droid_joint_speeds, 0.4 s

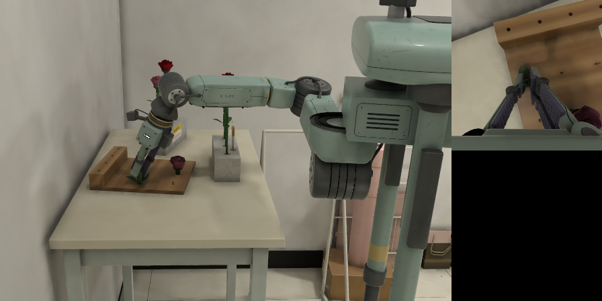R joints 85 100 -81 113 -93 74 40, 724 -226 54, 42 -7 -90, -17 -99 0, 12. Torso joints 607. Base. Camera 306 953 531, 15 -93 -32, -99 -16 2

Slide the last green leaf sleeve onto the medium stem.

[0.00, 0.06, 0.09, -0.04, 0.10, 0.06, -0.03, 0.93, 0.000, 0.000, 0.000, 0.000]
